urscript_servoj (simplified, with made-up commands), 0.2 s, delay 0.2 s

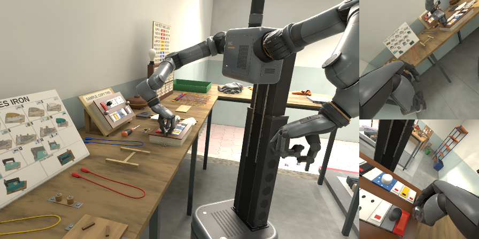R joints 59 35 -72 85 106 -73 -85, 470 -12 67, 0 -1 -100, -73 68 0, 10, tips 17 32 124, 24 58 125, 6 58 125, -13 40 60. L joints 52 118 -91 87 164 -54 -94, 348 607 201, 0 -1 -100, -77 64 -1, 11, tips 17 -27 108, 26 -66 109, 6 -44 75, -13 -40 67. Torso joints 759. Base. Camera 817 999 463, -36 -88 -30, -93 36 6
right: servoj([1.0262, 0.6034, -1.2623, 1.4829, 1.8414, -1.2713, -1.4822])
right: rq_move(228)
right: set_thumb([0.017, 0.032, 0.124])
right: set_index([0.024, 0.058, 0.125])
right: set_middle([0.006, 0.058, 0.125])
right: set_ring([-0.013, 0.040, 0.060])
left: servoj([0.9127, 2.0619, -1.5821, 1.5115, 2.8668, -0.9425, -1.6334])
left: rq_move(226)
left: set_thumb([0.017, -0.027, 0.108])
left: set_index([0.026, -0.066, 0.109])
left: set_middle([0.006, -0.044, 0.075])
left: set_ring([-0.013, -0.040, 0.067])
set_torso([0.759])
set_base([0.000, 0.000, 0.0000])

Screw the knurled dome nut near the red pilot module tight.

right: servoj([0.8693, 0.8391, -1.2872, 1.8574, 1.3838, -0.7661, -0.5093])
right: rq_move(255)
right: set_thumb([0.021, 0.062, 0.110])
right: set_index([0.023, 0.043, 0.118])
right: set_middle([0.006, 0.042, 0.117])
right: set_ring([-0.013, 0.042, 0.057])
left: servoj([0.9128, 2.0609, -1.5808, 1.5114, 2.8641, -0.9416, -1.6307])
set_base([0.000, 0.000, 0.0003])
